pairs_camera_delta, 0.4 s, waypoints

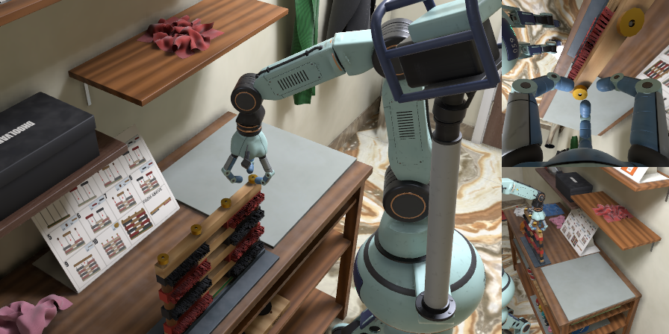R -4 31 1569, 0 80 60, -82 -34 45, 37, tips 0 -26 132, 23 13 132, -23 13 132. Base. Camera 1289, -1 -79 -61

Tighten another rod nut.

position x=+10 y=+7 z=+23 rotation rx=+0.5 ry=-1.1 rz=-0.9 grip=-1 thumb thumb_x=+0 thumb_y=+0 thumb_z=+0 index index_x=+0 index_y=+0 index_z=+0 middle middle_x=+0 middle_y=+0 middle_z=+0 | base forward=+0 left=+0 turn_left=+0.0
